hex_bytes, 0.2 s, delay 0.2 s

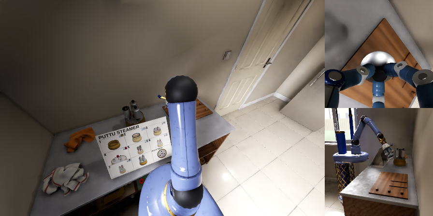R 62 583 672, -2 82 57, 75 -36 55, 15, tips 0 -14 146, 14 8 146, -13 7 147. Base. Camera 785, 0 68 73, 100 0 0

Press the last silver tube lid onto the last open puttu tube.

9BB6A470688085571DFFF800800800800800800800800800800800800
